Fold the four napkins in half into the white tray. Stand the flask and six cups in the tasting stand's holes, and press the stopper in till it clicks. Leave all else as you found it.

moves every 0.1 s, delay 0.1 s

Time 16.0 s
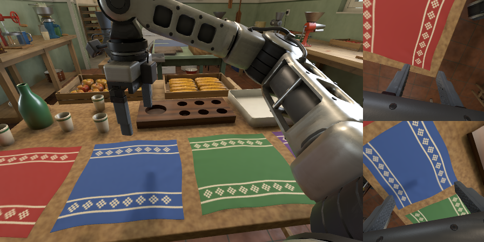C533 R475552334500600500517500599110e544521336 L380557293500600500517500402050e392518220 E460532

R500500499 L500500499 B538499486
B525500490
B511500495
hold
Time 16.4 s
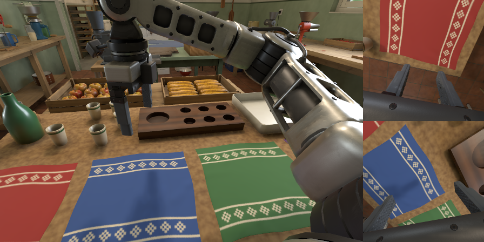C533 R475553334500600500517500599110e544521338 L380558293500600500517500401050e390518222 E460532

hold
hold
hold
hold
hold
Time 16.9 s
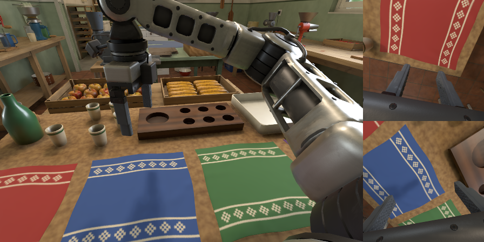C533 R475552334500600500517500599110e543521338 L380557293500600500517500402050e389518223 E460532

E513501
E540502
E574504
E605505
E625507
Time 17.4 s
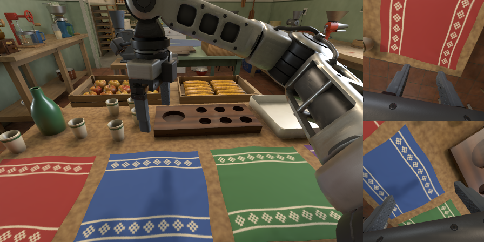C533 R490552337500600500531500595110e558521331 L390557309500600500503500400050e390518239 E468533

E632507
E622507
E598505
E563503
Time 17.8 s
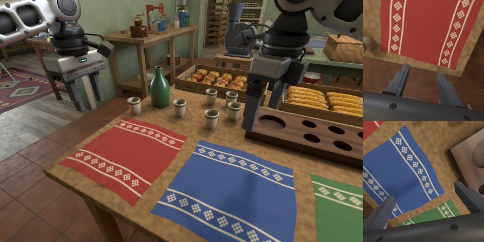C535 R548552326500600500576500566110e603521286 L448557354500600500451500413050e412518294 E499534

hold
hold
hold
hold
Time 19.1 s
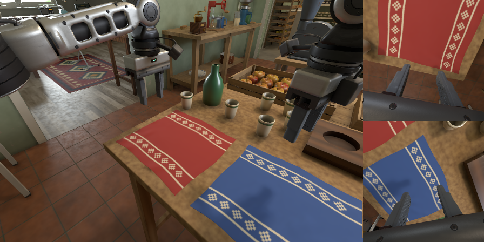C535 R554556318500600500584500555049e607518269 L478562363500600500433500426050e428520312 E512535

R462512513500493500500 L502515500500501500500
R462512512500493500500 L501515500
R462512513500493501500 L501516500
R462513513501493501500 L501516500
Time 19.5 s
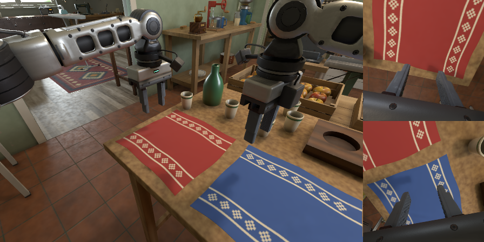C535 R538561323501600499577500563049e595519279 L479569363500600500433500426050e428523313 E512535

R463513513501493500500e469502517 L500515500
R463513512500493500500e468501515 L499515500
R465514511500494500500 L500515500
R473520509501495500500 L500516500
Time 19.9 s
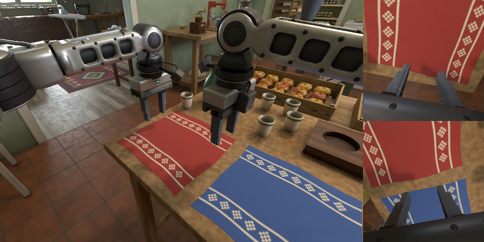C535 R521567329500600499570500571049e581521287 L479576363500600500433500426050e427526313 E512535

R481525507501497500500 L500515500
R490528504500498501500 L500514500
R496528501 L500512500
R500524500 L501509500
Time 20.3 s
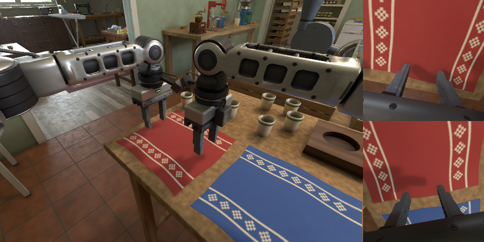C535 R514578331500600500567500574049e574526291 L479582363500600500433500426050e427530313 E512535

R500517500 L500506500
R500509500 L500503500
L500501500
hold
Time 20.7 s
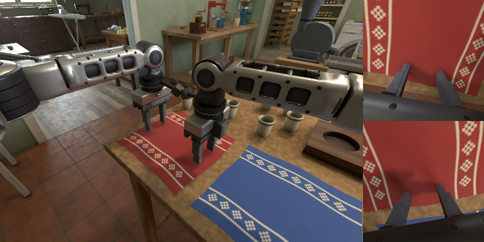C535 R514585331500600500567500574049e574531291 L479585363500600500433500426050e426531314 E512535

hold
R500501500 L500500500
R500502500 L500501500
R500504500 L500502500
R500504500 L500502500
R500504500
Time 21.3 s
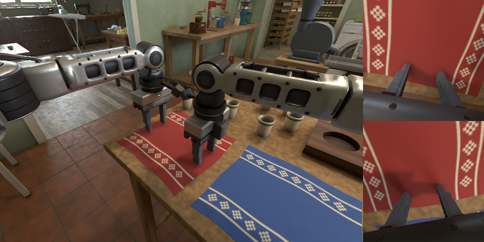C535 R514586331500600500567500574049e574531291 L479585363500600500433500426050e426531314 E512535

R500503500 L500501500
R501504500 L500502500
hold
L500502500
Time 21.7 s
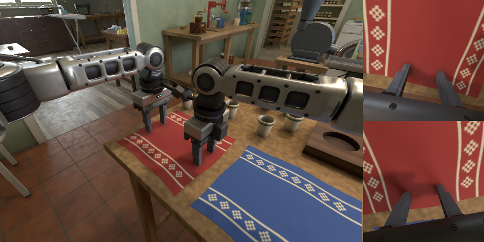C535 R514586331500600500567500574049e574532291 L479586363500600500433500426050e426532314 E512535

L500502500
R500503500 L500502500
L500502501
hold
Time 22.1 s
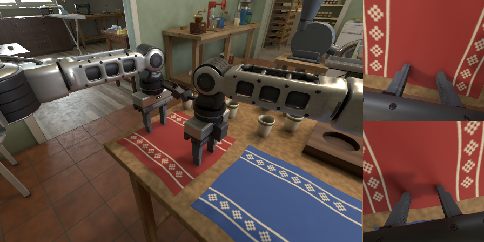C535 R514586331500600500567500574049e574532291 L479586363500600500433500426049e426532314 E512535

hold
L500502500
R501504500 L500503500
hold
L500504501
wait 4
R500504500500500499497 L500504501500500500497
hold
L500505500500500500497
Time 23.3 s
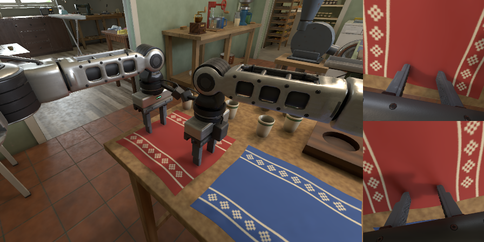C535 R514586331500600500567500574048e574532291 L479586363500600500433500426047e426532314 E512535

R501504501500500500497
L500504500499500500497
R501504501500500500497
L500504501500500500497
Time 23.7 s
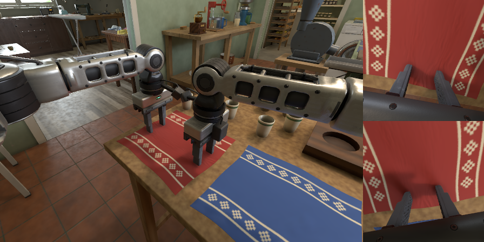C535 R514586331500600500567500574044e574532291 L479586363500600500433500426042e426532314 E512535

R501504501500500500497
L500504500500500500497
R501505501500500499497
L500504500499500500497
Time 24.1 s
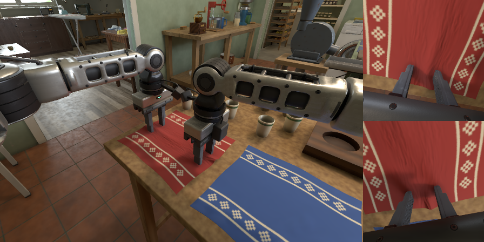C535 R514586331500600500567500574039e574532291 L479586363500600500433500426037e426532314 E512535

R501505501500500500497
R501504501 L500505500500500500497
R501504501500501500497
L500504500499500500497
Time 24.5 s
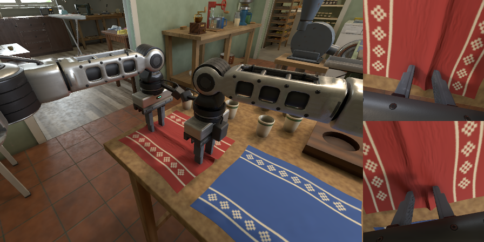C535 R514586331500600500567500574035e574532291 L479586363500600500433500426033e426532314 E512535

R501504500500500499497
L500504500500500500497
R501504500500500500497
L500505500500500500497
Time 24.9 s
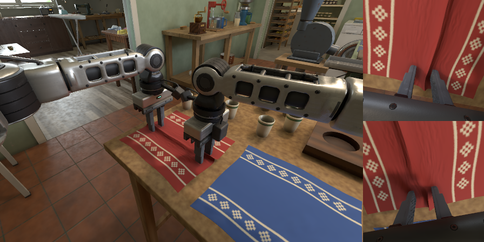C535 R514586331500600500567500574030e574532291 L479586363500600500433500426027e426532314 E512535

R501504501500500500497
L500504501499500500497
R501504501499500499497
L500504501500500500497
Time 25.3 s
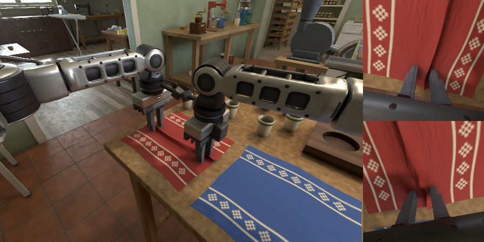C535 R514586331499600500567500574025e574532291 L479586363500600500433500426023e426532314 E512535

R501505500500500500497
L499505500500500500497
R501504500500500500497
L500504500499500500497
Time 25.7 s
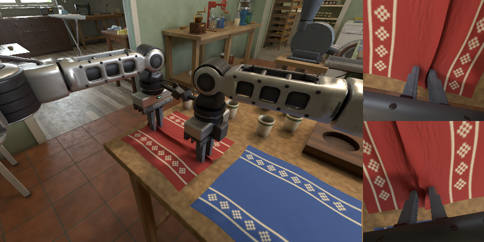C535 R514586331499600500567500574021e574532291 L479586363500600501432501426017e426532314 E512535

R501504500499500499497
L500505500500500500497
R501504500500499500497
L500504500499500500497
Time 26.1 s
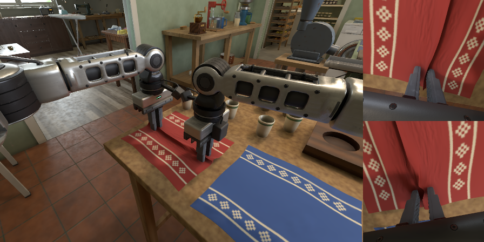C535 R514586331500600500568500574016e574532291 L479586363500600500432500426013e426532314 E512535

R501504500500500500497
L500504501500500500497
R501504500499500499497
L500504501500500500497
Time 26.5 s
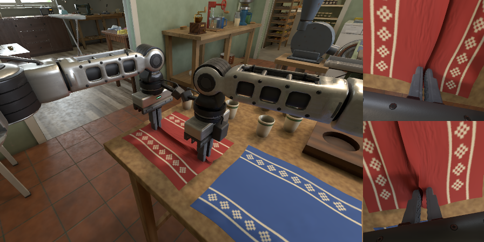C535 R514586331499600501567500574011e574532291 L479586363500600500433500426005e426532314 E512535

R500504500500500500497
R500504500500500500500
hold
R500505500
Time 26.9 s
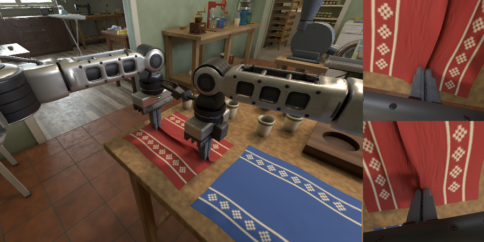C535 R514586332500600501567500574002e574532291 L479586363500600500433500426002e426532314 E512535

L500505501500500500508
hold
L500504501
hold
hold
R500504500
hold
hold
R500505500
L500505501
hold
L500504501
hold
hold
R500504500
L500505501
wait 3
R500500500499500500497 L500501501500500500504
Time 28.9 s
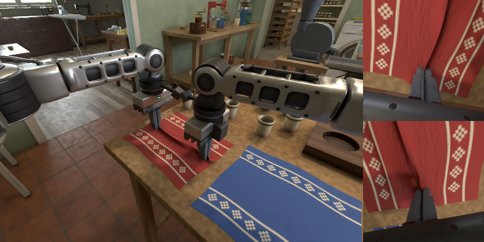C535 R514586332500600501567500574002e574532291 L479586363500600500432500426002e426532314 E512535

R500496500 L500496501
R500490500 L500490501
R500484500500500500504 L500484500
R500481500 L500481500
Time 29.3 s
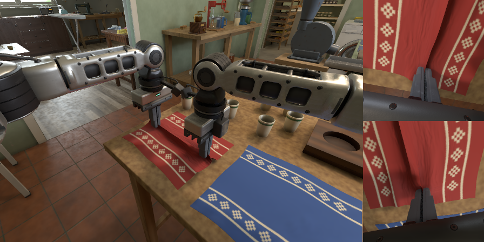C535 R514583331500600500567500574002e574531291 L479583363500600500433500426002e426531314 E512535

R500479500 L500479500
R500478500 L500478500
R500477500 L500477500
R500477500 L500478500
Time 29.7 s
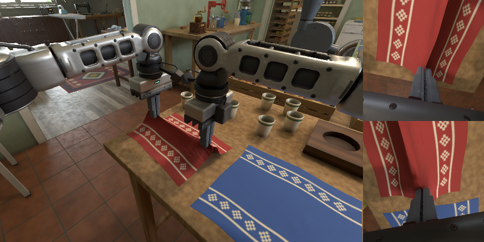C535 R514574331500600500567500574002e573527291 L479574363500600500432500426002e427528313 E512535

R500477500 L500478500499499500500
R500478500 L500478500
R500478500 L500477501
R500478500e496486498 L500477500
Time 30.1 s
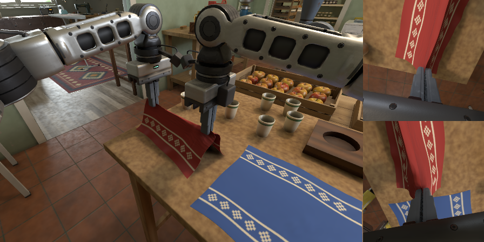C535 R514564331500600500567500574002e572522290 L479564363500600499433500426002e428523313 E512535

R500478500 L500478500e505486498
R500478500 L500478500
R500478500 L500478501
R500480500 L501481500
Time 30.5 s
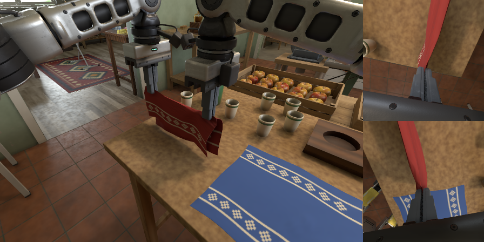C535 R514554331500600500567500574002e570516289 L479554363500600499433500426002e431518313 E512535

R500484500e496486497 L500484500
R500487500e497485496 L500487500
R500490500e497489497 L500490500
Re499494498
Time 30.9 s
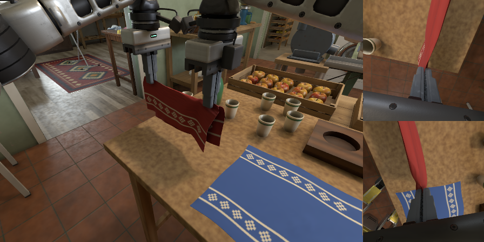C535 R514547331500600500567500574002e569511288 L479547363500600499433500426002e433514312 E512535

R500499500
hold
hold
L500500500
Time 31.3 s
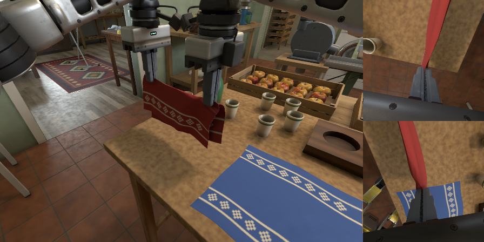C535 R514546331500600500567500574002e569509288 L479546363500600499433500426002e434514312 E512535

hold
hold
hold
hold
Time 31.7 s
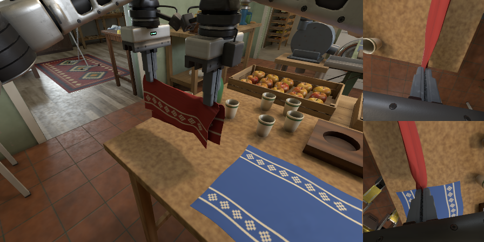C535 R514546331500600500567500574002e569509288 L479546363500600499433500426002e434514312 E512535

hold
hold
hold
hold
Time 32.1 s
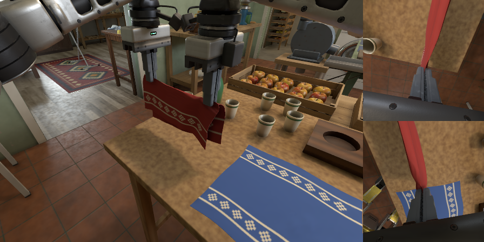C535 R514546331500600500567500574002e569509288 L479546363500600499433500426002e434514312 E512535

hold
hold
hold
hold
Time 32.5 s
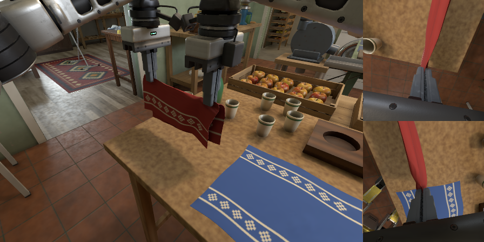C535 R514546331500600500567500574002e569509288 L479546363500600499433500426002e434514312 E512535

hold
hold
hold
hold
R500495500e499496500 L500495500e500495500
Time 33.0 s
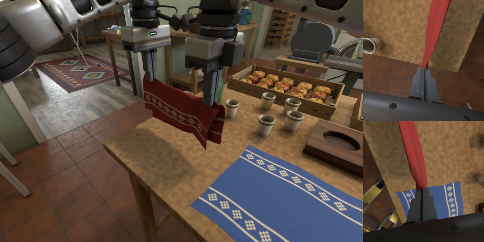C535 R514546331500600500567500574002e569509288 L479546363500600499433500426002e434514312 E512535

R500487500e499488500 L500487500e500487500
R500480500e499481500 L500480500e500481500
R500479500e499479500 L500479500e500479500
R500483500e500481501 L500483500e499481500
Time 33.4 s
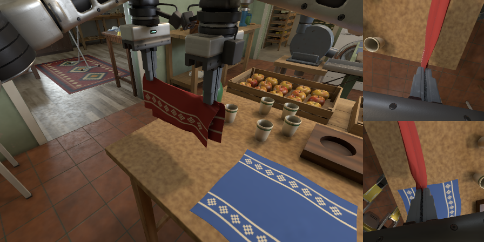C535 R514545331500600500567500574002e568510288 L479545363500600500433500426002e434514312 E512535

R500490500e500489501 L500491500e499489501
hold
R500501500
L500499500
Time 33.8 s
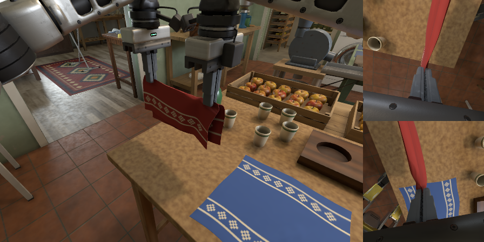C535 R514546331500600500567500574002e568509288 L479547363500600499433500426002e433514312 E512535

hold
hold
hold
hold
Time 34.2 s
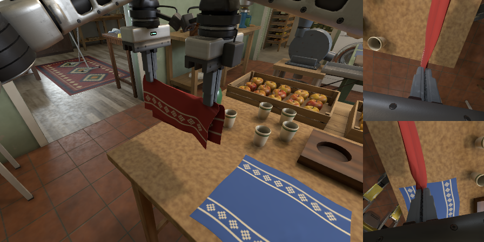C535 R514546331500600500567500574002e569509288 L479546363500600499433500426002e433514312 E512535

hold
B496500500
B487500500
B476500500
B465500500
B454500500
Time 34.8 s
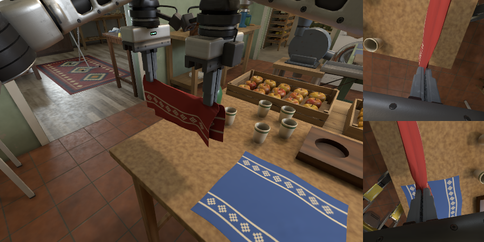C535 R514546331500600499567501574002e568509287 L479546363500600499433499426002e434514312 E512535

B446500499
B440500499
B437500499
B436500500
